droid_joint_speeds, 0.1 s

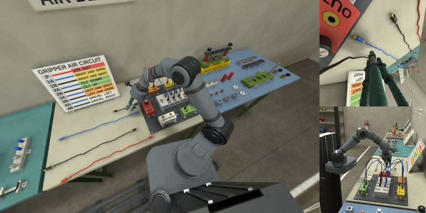R joints 60 -96 41 89 32 46 78, 471 266 88, -1 54 -84, -100 -7 -3, 25. Torso joints 736. Base. Head -13 55. Camera 10 153 709, 56 -13 -82, -22 -98 0

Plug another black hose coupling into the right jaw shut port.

[-0.38, 0.50, 0.47, -0.51, 0.46, 0.22, 0.34, 0.81, 0.000, 0.000, 0.000, 0.00, 0.00, 0.00]
